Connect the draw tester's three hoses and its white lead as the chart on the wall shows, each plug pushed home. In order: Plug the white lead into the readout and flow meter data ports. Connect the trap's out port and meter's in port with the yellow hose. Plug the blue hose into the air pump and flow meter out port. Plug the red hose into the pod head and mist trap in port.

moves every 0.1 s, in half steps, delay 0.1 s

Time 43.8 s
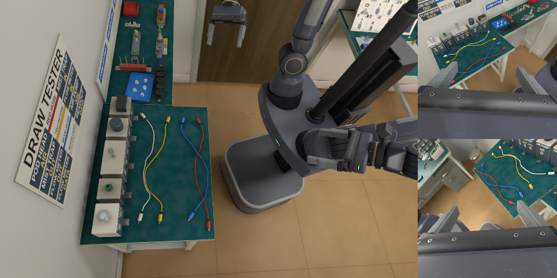C562 R534665431489559420418540540110e613605470 L594651328424552539553516583110e706627344

hold
B502503497
B508511490
B516522481
B523532472
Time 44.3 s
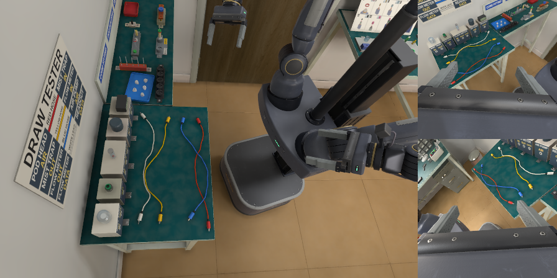C562 R534665431487558420418540542110e614605468 L592651326425552540555517582110e705627341

B529540466
B534545460
B536548457
B537549456
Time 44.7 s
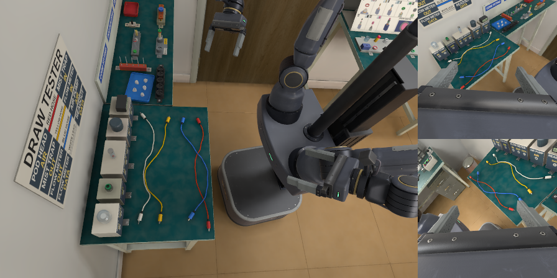C562 R530665420478559422423540551110e614605451 L577651310430552548564516575110e692627315

B536547458
B532543461
B527538466
B520528475
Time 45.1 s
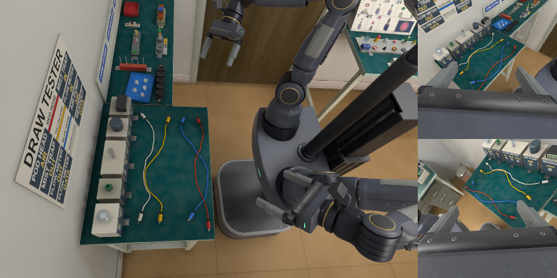C562 R525665410469559425430540560110e613605430 L557651295436552557573516567110e672627285

B513517485
B506508493
hold
hold
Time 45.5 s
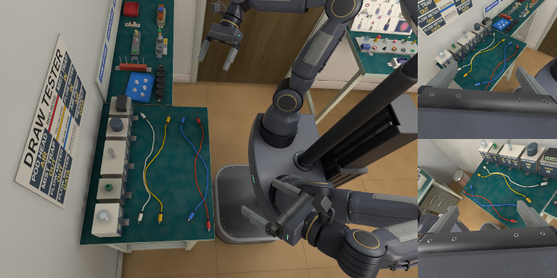C562 R523666407466559426433540563110e611605421 L551651291439552559575516564110e663627274

hold
hold
hold
hold
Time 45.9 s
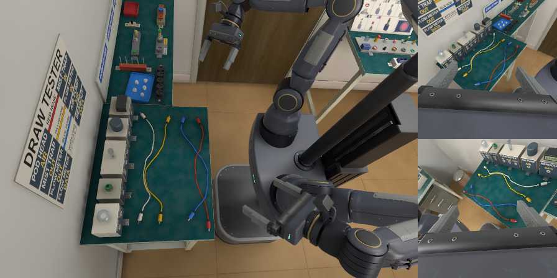C562 R524665407466559426433540562110e611605421 L551651291438552559575516564110e663627274

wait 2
Le497490519
Le494482532
R500500500500500500460 L497500501500500500460e491480532
R492508497501502503460 L484512502503496502460e488482526
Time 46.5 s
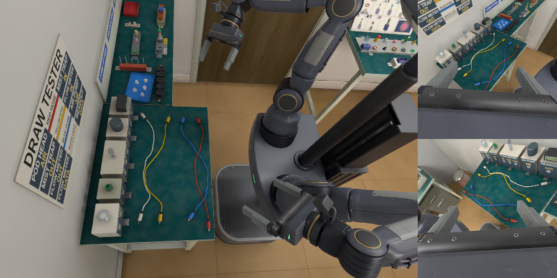C562 R524665407466559426433540562110e611605421 L551651291438552559575516564110e663625277

R480516494498506506460 L467526503508488505460e487484513
R467526493497512508500 L449540505515480507500
R459536490496516509460 L434550507520476510460
R451544487495520511460 L429556507522474510460
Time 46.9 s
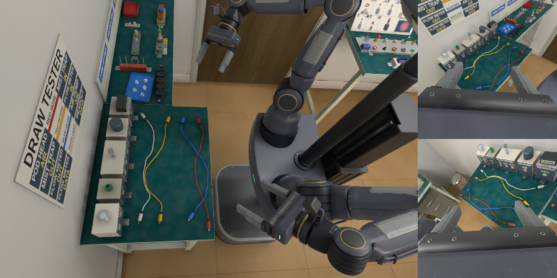C562 R520669406461557428434538565094e610605422 L545656292432547557569515571083e659622280

R447546487495524511460 L430554505523472508464
R450544489495524508467 L437548505523472505500
R453540491496524507500 L445544505521474504500
R461534494497522505500 L453540503518476502500
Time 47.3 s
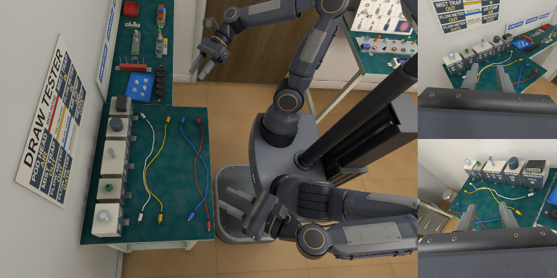C562 R509679403445550433443536574037e603606425 L530668293419533549553505585032e649618268

R471528493496518502500 L463536502516480498500
R474524495497516501500 L471530505514484497500
R472524496497518501500 L469528504516482498500
R467530495497520501500 L460532503518476498500
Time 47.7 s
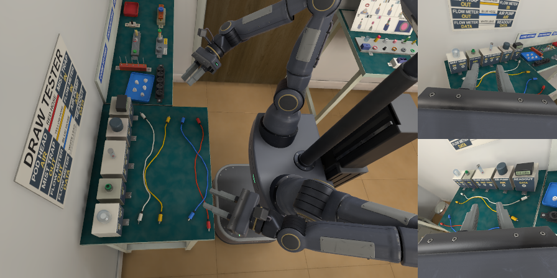C562 R501685402435547440453537580033e597607428 L521676294413528540540493591032e637617258

R461536494497524498500 L452540500519472496500
R459538493498528496500 L449544498520468494500
R466536494498526496500 L454540497520470494500
R474526495498520496500 L468530498516476494500
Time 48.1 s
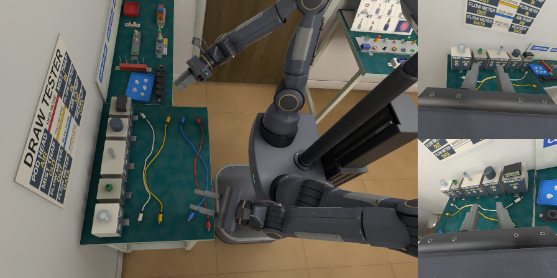C562 R494692401427547450466539586033e589608430 L512683294408526528524481595032e612607268

R482518498500516496500 L478522498510480495500
R485514497499514497500 L482520498510484495500e450496537
R485516497499512497500 L481522500512486493500e447492568
R485516497500512496500 L480522501509484494500e442488615
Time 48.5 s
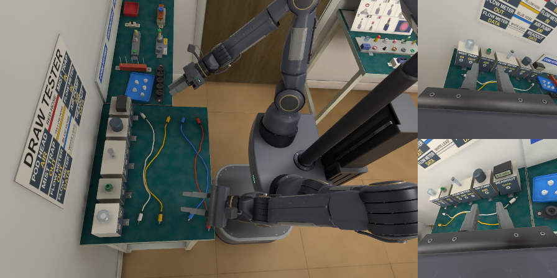C562 R487698400422549461482541589033e583610431 L504690294405529514504469595032e596605275

R485516497500514496500 L481520500509482494500e446496651
R486516500500514496500 L481516500508484495500e453510660
R485516497500514496500 L479518499509482494500e459528666
R482520498502516494500 L478522498508480491500e463550679
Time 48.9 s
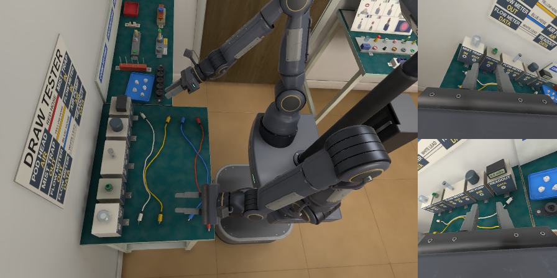C562 R484703399421552469492541591033e578611429 L500695294406532505492462592032e585605304

R481524497503518492500 L475526498509478489500e470570671
R478524498501520491500 L474530500509474489500e479578646
R479526496501520491500e460498441 L473532497510472488500e490570608
R481526497504520491500e459496409 L476532496511474486500e495554571
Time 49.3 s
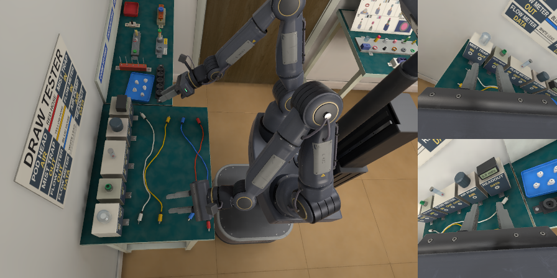C562 R479708399420557480506540591033e570611423 L494701294408539492474458587032e578618339

R478526493505522489500e460496381 L473534497510472485500e495542549
R477524495505522489500e464504372 L473536497509470482500e491532532
R476526496506522487500e466514376 L472538499510470480500e486524517
R476526496509524487500e471522386 L472536499509468479500e478512500
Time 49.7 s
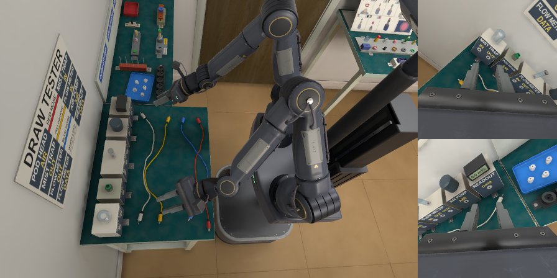C562 R474714398424564494523537590033e562611401 L487708294417551477452456576032e577628351

R478526498509524487500e475528403 L472536499507468478500e471498479
R481526497509522487500e476532415 L474536500505470477500
R482526498507522485500 L475534498504470479500
R481526497508522484500 L477532499502470478500e445480424
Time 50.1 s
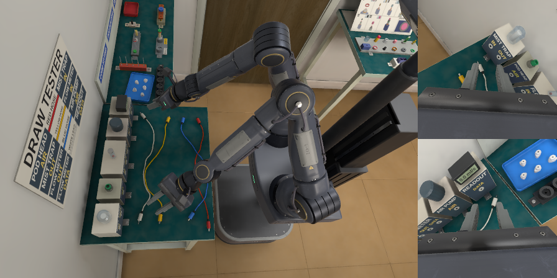C562 R469720398431572510542528587033e556617379 L481717294433564463430462560032e571628347

R482526498510520485500 L478530500502472475500e437486414
R485524497510520485500 L478528500502472475500e433500416
R485522497510520485500e473532480 L481530500502472475500e432516425
R487520499510518485500e470530495 L481528500499474476500e431532437
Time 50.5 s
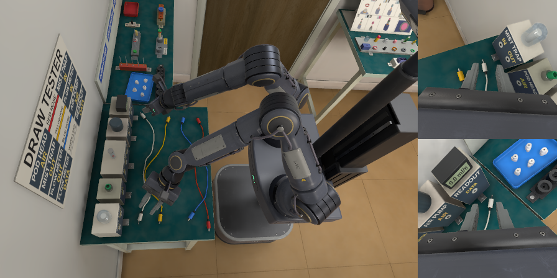C562 R464726397443578525558517580033e551624369 L475724294455575452413475542032e558626331

R488518500510516485500e469528499 L483526501499474476500e432544447
R491516499509516487500e472526503 L486524503499476476500e438552460
R494512498507512490500e475520505 L490520501500480478500e447550468
R498508499504508493500e482514505 L494512501499486483500e461540475
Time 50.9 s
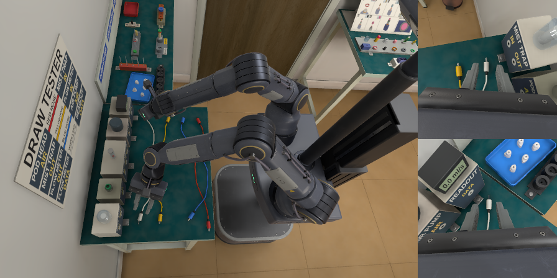C562 R461731397456581538569504572033e545630368 L471730295480581445403492524032e544634319

R500502500 L500506500499492490500e476526485
R501500498501500498500
R503498499
R502498501500500500500
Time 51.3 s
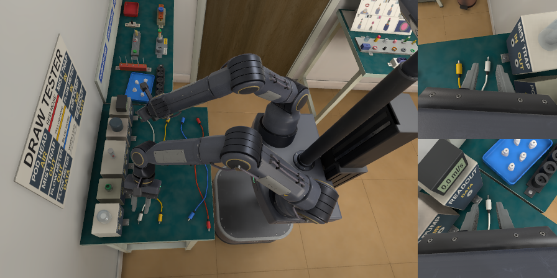C562 R461732397460582541571500570033e543632369 L470732295491582444401501517032e539639316

R502498501
hold
R503496499
R502496501 L503496499
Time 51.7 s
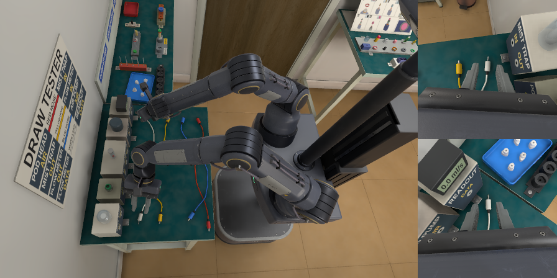C562 R461732397460582541571500570033e543632369 L470732295490582444401500517032e539639316

hold
hold
hold
R498508503500502500492 L500508496499500502493
R496518507500504500500 L498520492499502502500
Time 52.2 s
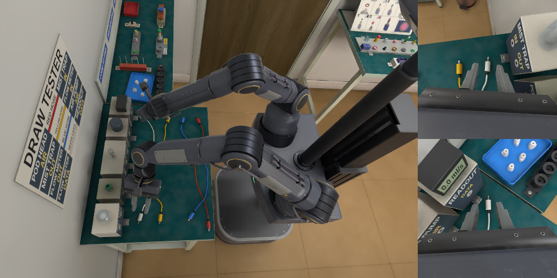C562 R461732397460582541571500570033e543631369 L470731295490582444402500517032e539639316

R493530510500506500500e475524510 L498532489500504500500
R493538510500506500500e470526517 L498538489
R496540507e472526513 L500538496500502500500
R501538503e477524509 L501538498
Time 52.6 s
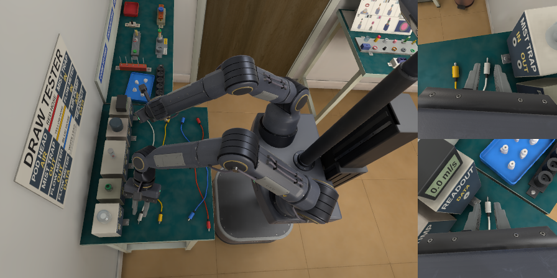C562 R459738399462582542574500567025e539636371 L469738293489582444402500519025e537642315

R503528499e484518506 L503528499
R503520499e490514505 L503520499
R502508501e492508505
Re496504502 L503502499
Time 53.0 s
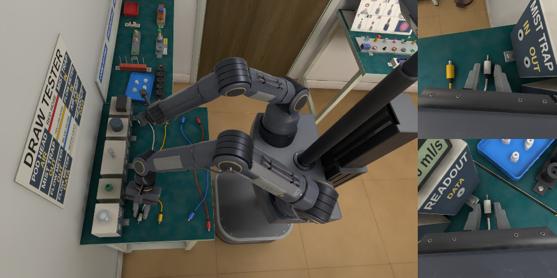C562 R459745399462582543574500567025e535639372 L469745292489582444402500520025e535646316

hold
hold
R501498498500500500475 L502498501500500500475
hold
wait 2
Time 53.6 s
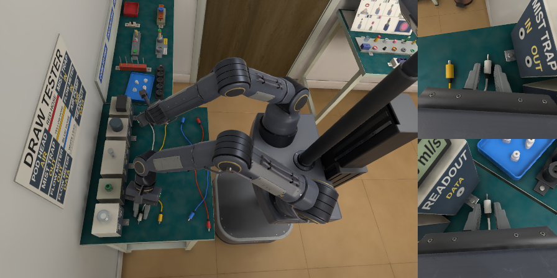C562 R459745399462582542574500567025e535640372 L469745292489582444402500520025e535646316

L501498498
hold
hold
hold
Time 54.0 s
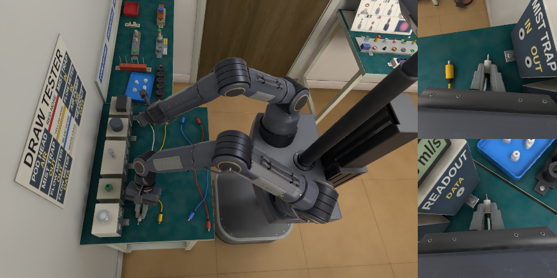C562 R459745399462582542574500567011e535640372 L469745292489582444402500520011e535646316

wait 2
R503486499e500492514 L503478502500502500500
R503470499500498500500e506478528 L503456507500506500500
R506450502500494500500e517464530 L504440519500518500500
R509442501500486500500e526456529 L504436531500528500500
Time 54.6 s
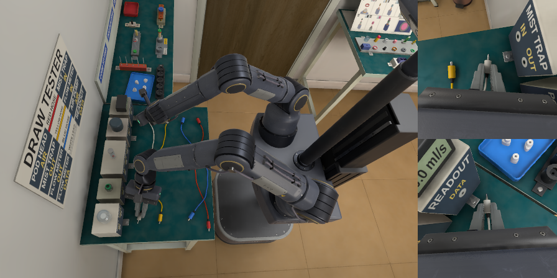C562 R459742399462582542574500568011e536637375 L469741293488582444402500522011e537643316

R512444500500480500500 L506448539500536500500
R514456500500474500500 L504466541500538500500
R516468498500472500500 L504478541499538502500
R516478498499472502500 L506484542499538502500
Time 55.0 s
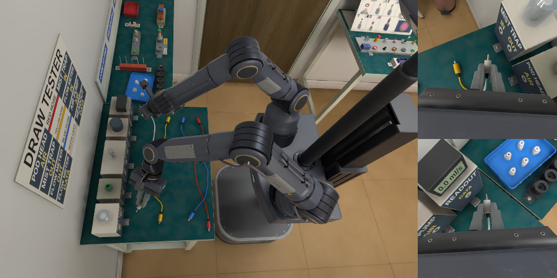C562 R461731399456582536563500578011e542627381 L470730301474582449411500545011e544632316

R514484500499472502500 L506488542500538500500
R514488500500472500500 L504490545500538500500
R513490499500470500500 L501492550500538500500
R510492499500472500500 L500492552500538500500
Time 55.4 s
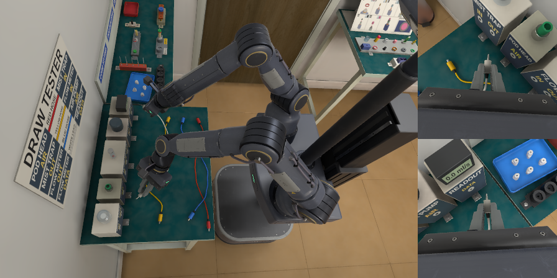C562 R464727399449582526545500589011e547621387 L470727310460581458428500569011e549627316

R507494500500472500500 L500496559502538501500
R504496498500472500500 L498498563502538501500
R501500498500472500500 L496498569499538502500
R497504498499470502500 L492500578499538502500
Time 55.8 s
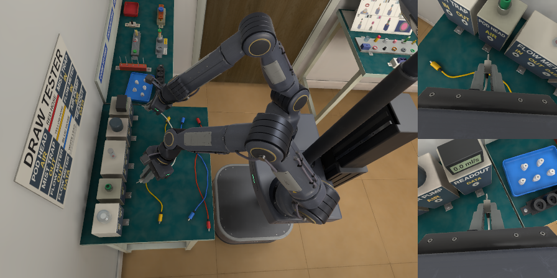C562 R465726399445582516528500596011e549619395 L470727321451581469447500585011e552625317

R492508497499470502500 L487506582500538500500e493514519
R489516495500472500500 L484512587502538501500e486520517
R481528497500476500500 L479522584502536501500e476530515
R476536496499482502500 L476532575502532501500
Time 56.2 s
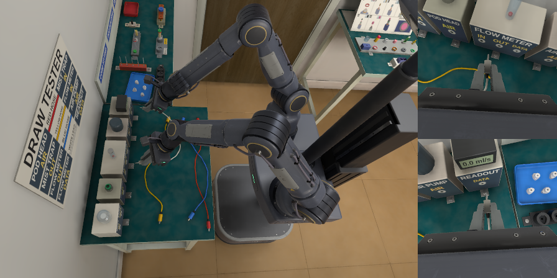C562 R463728398443582502503500600011e547621406 L467728341443581486477500597011e551627320

R481532497500490500500 L475536546502522501500
R489522495500496500500 L480530520
R495510497 L490516505500504500500
hold
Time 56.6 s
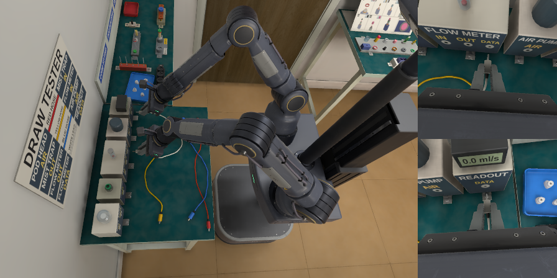C562 R459736398443582496494500600011e542627410 L461735353441581496494500600011e545635323

hold
hold
R503498499
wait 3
R504498498
hold
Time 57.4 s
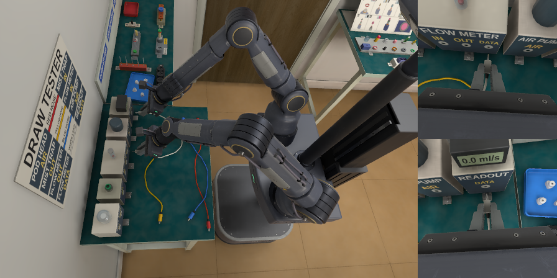C562 R458736398443582496494500600011e541627409 L461736353441581497494500600011e544635323

hold
hold
R494498498 L497500498501498503500
R488498500 L489500498501496503500
R488500500 L487498499
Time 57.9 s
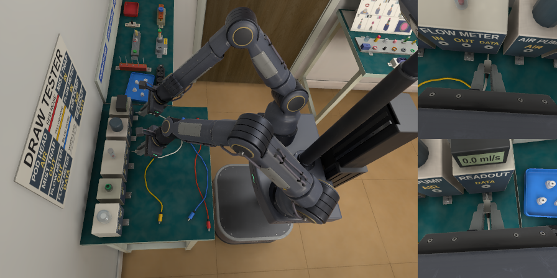C562 R458736397443582496494500600011e541627410 L460736352441580496494500600011e544636323

R489498498 L488498497
R491498496 L491498496
R492498497 L492498497
R491498496 L491498499
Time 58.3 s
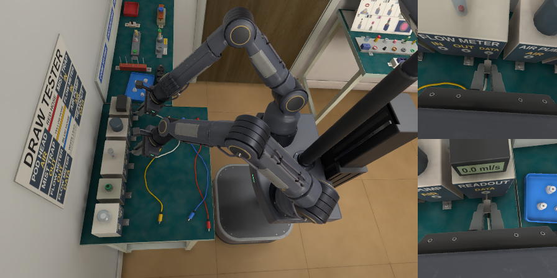C562 R455736398443582496494500600011e540629412 L458736352441580496493500600011e543637323

R491498499 L491498499
R491498499 L489498498
R487498499 L485498497
R485498497 L483498496
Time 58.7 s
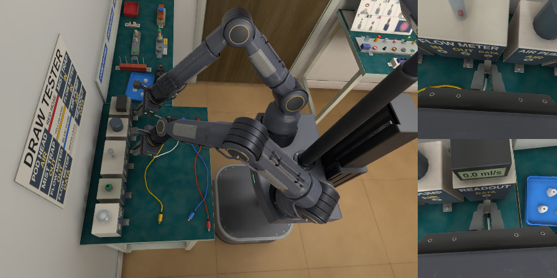C562 R453736397443582496494500600011e539631414 L456736352441581496492500600011e541639322

R485498497 L483498496
R482498498 L481498497
R479498499 L476498496
R477500499 L473498497
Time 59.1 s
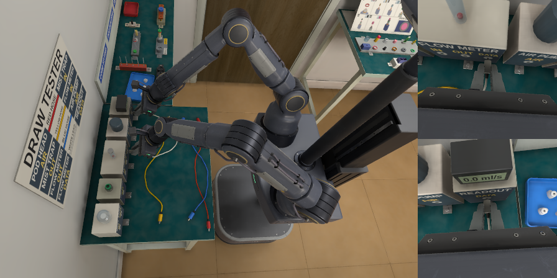C562 R452736397444583497494500600011e538632415 L455736352442581495492500600011e540640321

R475500498 L472498496
L472498496
R479498499 L472498496
hold
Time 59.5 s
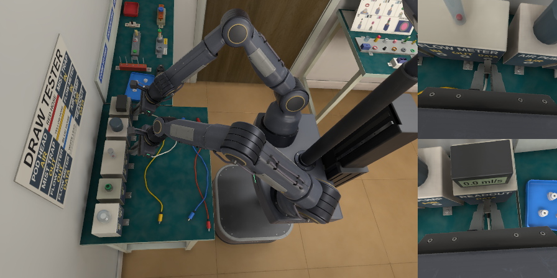C562 R451736397444583497494500600011e537634416 L455736352443582495492500600011e539641320

hold
L469498497
L466496497
L464496496
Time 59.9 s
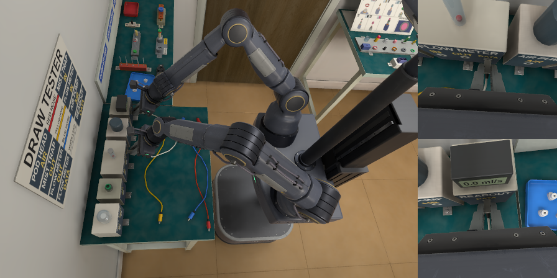C562 R451736397444583497494500600011e537634417 L454736352443582495492500600011e539641319

L462496497
hold
hold
R489498498 L481496497
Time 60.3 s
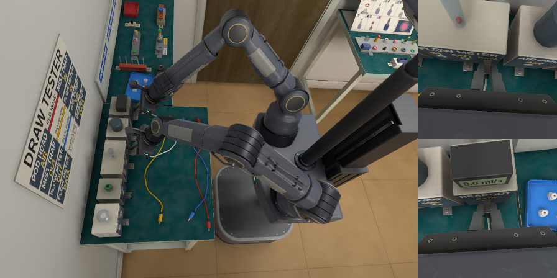C562 R451736397444583497494500600011e537634417 L454736352444583495492501600011e538642319

R498496499 L497496498
R504496500 L503496499
R506496499 L506496499
R506496499
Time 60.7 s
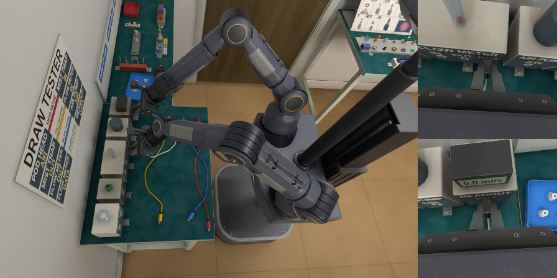C562 R451736397443582496494500600011e538632415 L454736352442581496493500600011e540640320

hold
hold
R506496499502502501514 L506496499499500502514
hold
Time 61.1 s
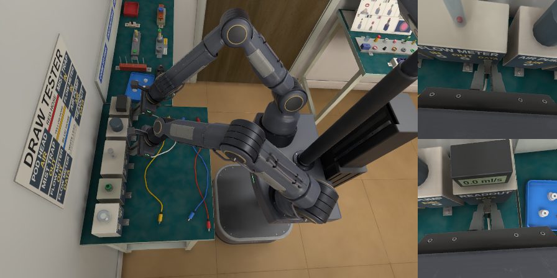C562 R451736397443582496494500600011e538631414 L454736352441580496493500600011e540639321

R507496500500500500500
hold
R507496500
hold
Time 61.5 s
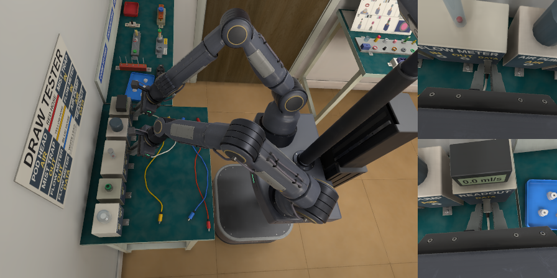C562 R452736397443582497494500600025e539631414 L454736352440580496493500600011e541639321

hold
hold
hold
hold
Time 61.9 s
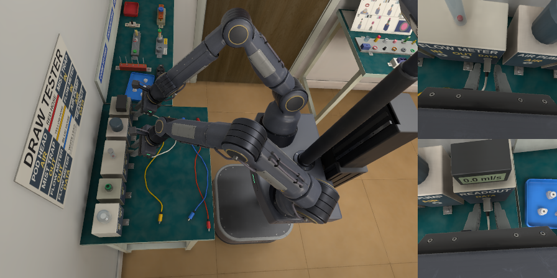C562 R452736397443582497494500600025e539631414 L455736352440580496493500600025e541639321

hold
R510478499500502500507 L506484494500498500507
R520460499500508500500 L513468487500496500500
R534450496500518500500 L524458466500492500500
